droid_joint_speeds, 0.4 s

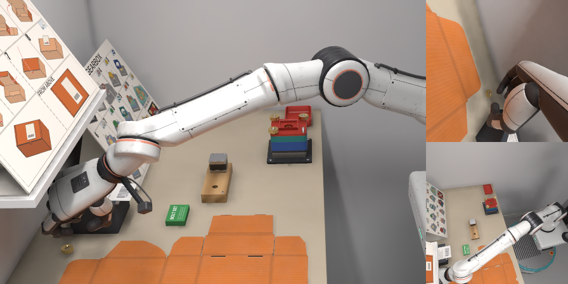R joints -20 57 47 -47 44 -4, 916 197 855, 22 -46 -86, 92 40 2, 14, tips 25 42 155, 25 92 157, 9 62 105, -14 57 94, -30 55 85. Torso joints 405. Base. Camera 423 1433 1677, 13 -89 -44, -99 -11 -9

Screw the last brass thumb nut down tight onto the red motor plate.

[0.05, 0.23, -0.32, 0.24, -0.04, -0.32, 0.90, 0.000, 0.000, 0.000, 0.000, 0.000, 0.000, 0.000, 0.000, 0.000, 0.000, 0.000, 0.000, 0.000, 0.000, 0.000, 0.000, 0.000, 0.000, 0.000]
